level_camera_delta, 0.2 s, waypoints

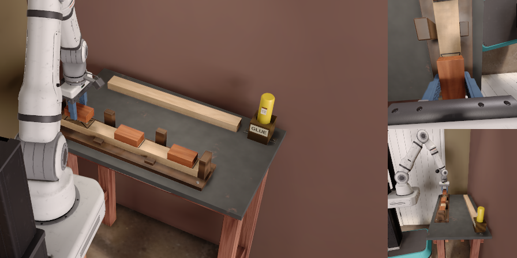R -276 1178 1365, 0 100 -1, -42 0 -91, 43. Camera 1259, 5 67 74, 100 -7 0

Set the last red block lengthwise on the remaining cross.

R500505500500500500492
